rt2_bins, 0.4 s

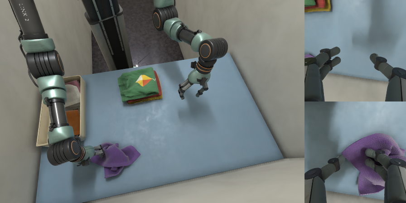R 567 -372 37, 4 3 -100, -5 100 2, 41, tips 0 -30 145, 12 28 146, -12 28 146. L 555 152 157, 17 -24 -96, 39 91 -16, 61, tips 0 39 146, 12 -38 147, -12 -38 147. Base. Camera 729 -149 760, -35 20 -92, 49 87 0

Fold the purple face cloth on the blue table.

0 127 130 114 127 129 136 172 128 128 128 128 128 128 128 128 128 128 128 128 128 128 128 132 128 128 128 128 128 128 128 128 128 128 128 128
